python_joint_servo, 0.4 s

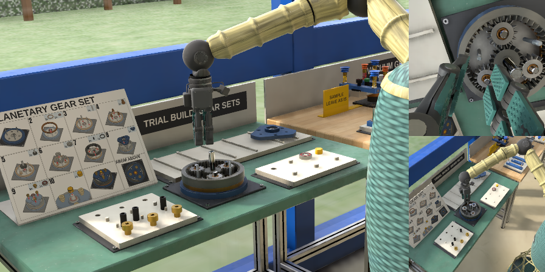R joints 127 35 50 97 -62 -72 3, 778 -188 142, 0 0 -100, -69 72 -1, 31. Torso joints 560. Camera -223 1076 615, 59 -75 -28, -79 -61 -6
arm.servo_j([2.221, 0.617, 0.865, 1.697, -1.074, -1.255, 0.050])
arm.gripper.move(0.031)
torso.move(0.560)

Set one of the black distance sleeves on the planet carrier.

arm.servo_j([2.220, 0.508, 0.909, 1.724, -1.038, -1.230, 0.170])
